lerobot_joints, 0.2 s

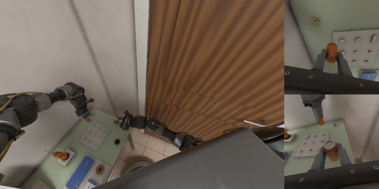R joints 11 11 -40 95 -23 -25 -162, 492 56 111, 53 75 -41, 82 -58 0, 31. L joints 80 17 -114 58 -71 2 -106, 591 276 100, -6 16 -99, -86 -50 -2, 29. Torso joints 860. Base. Camera 125 -25 774, 63 -21 -75, -31 -95 0
{"right_j1.pos": 10.8, "right_j2.pos": 11.2, "right_j3.pos": -40.1, "right_j4.pos": 95.1, "right_j5.pos": -22.8, "right_j6.pos": -24.8, "right_j7.pos": -161.5, "right_grip.pos": 28, "left_j1.pos": 79.8, "left_j2.pos": 16.9, "left_j3.pos": -114.1, "left_j4.pos": 57.7, "left_j5.pos": -70.8, "left_j6.pos": 1.5, "left_j7.pos": -105.9, "left_grip.pos": 26, "t1.pos": 860.3, "forward.pos": 0.0, "left.pos": 0.0, "turn_left.pos": 0.0}

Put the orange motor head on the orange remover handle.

{"right_j1.pos": 10.7, "right_j2.pos": 11.2, "right_j3.pos": -40.0, "right_j4.pos": 95.1, "right_j5.pos": -22.8, "right_j6.pos": -24.8, "right_j7.pos": -161.6, "right_grip.pos": 0, "left_j1.pos": 80.9, "left_j2.pos": 16.3, "left_j3.pos": -113.7, "left_j4.pos": 60.5, "left_j5.pos": -72.1, "left_j6.pos": 7.0, "left_j7.pos": -80.2, "left_grip.pos": 0, "t1.pos": 860.7, "forward.pos": 0.0, "left.pos": 0.0, "turn_left.pos": 0.0}
